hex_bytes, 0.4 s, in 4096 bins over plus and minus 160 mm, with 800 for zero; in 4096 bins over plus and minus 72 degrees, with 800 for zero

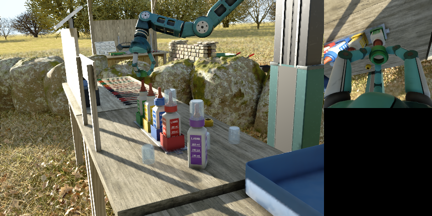R -103 203 1394, 0 100 1, 43 0 90, 41, tips 0 -27 152, 26 15 152, -26 15 152. Base. Camera 1250, -1 26 97, 100 5 0

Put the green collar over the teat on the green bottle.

7F27F3A05800800800D1A800800800800800800800800800800800800
